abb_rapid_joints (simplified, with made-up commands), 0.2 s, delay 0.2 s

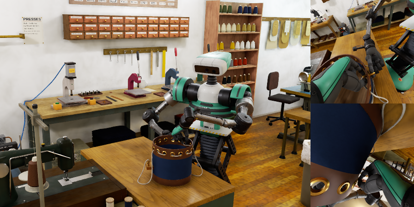R joints 26 44 -54 114 141 -15 91, 433 45 1027, 37 70 62, 10 63 -77, 0, tips 15 38 124, 17 57 125, 7 45 62, -10 43 56, -22 41 51. L joints 77 22 -61 71 101 -100 -41, 470 44 1037, -30 18 -94, 14 98 14, 3, tips 15 -34 124, 16 -60 125, 7 -45 62, -10 -42 56, -22 -42 51. Torso joints 298. Base. Camera 2010 835 1708, -81 -52 -25, -54 84 2
T_ROB_R: MoveAbsJ [25.8,43.8,-54.2,113.7,141.3,-15.0,90.6], v10, fine, tool0;
T_ROB_R: g_MoveTo 0.0;
T_ROB_R: Set_thumb [15.5,38.4,123.8];
T_ROB_R: Set_index [16.9,56.9,125.0];
T_ROB_R: Set_middle [6.8,45.1,62.4];
T_ROB_R: Set_ring [-10.3,42.5,55.8];
T_ROB_R: Set_little [-21.8,41.3,51.1];
T_ROB_L: MoveAbsJ [77.5,21.8,-60.9,71.5,101.1,-99.6,-40.6], v10, fine, tool0;
T_ROB_L: g_MoveTo 3.3;
T_ROB_L: Set_thumb [14.6,-34.2,123.9];
T_ROB_L: Set_index [15.9,-59.7,125.3];
T_ROB_L: Set_middle [6.6,-45.4,62.4];
T_ROB_L: Set_ring [-10.5,-42.4,55.9];
T_ROB_L: Set_little [-21.9,-41.6,51.2];
Set_torso [298.3];
Set_base [0.0,0.0,0.0];

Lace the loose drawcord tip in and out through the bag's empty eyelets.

T_ROB_R: MoveAbsJ [23.5,45.8,-54.7,118.4,140.3,-12.2,90.4], v100, fine, tool0;
T_ROB_R: g_MoveTo 0.3;
T_ROB_R: Set_thumb [16.4,49.0,120.0];
T_ROB_R: Set_index [17.7,46.5,121.0];
T_ROB_R: Set_middle [6.8,44.4,62.9];
T_ROB_R: Set_ring [-10.1,42.2,55.9];
T_ROB_R: Set_little [-21.2,40.5,51.3];
T_ROB_L: MoveAbsJ [79.0,19.9,-60.7,68.1,101.1,-100.6,-41.6], v80, fine, tool0;
T_ROB_L: g_MoveTo 4.6;
T_ROB_L: Set_thumb [14.6,-33.2,123.9];
T_ROB_L: Set_index [14.9,-60.6,125.3];
T_ROB_L: Set_middle [6.6,-44.9,66.9];
T_ROB_L: Set_ring [-10.5,-40.4,60.4];
T_ROB_L: Set_little [-21.9,-40.6,54.2];
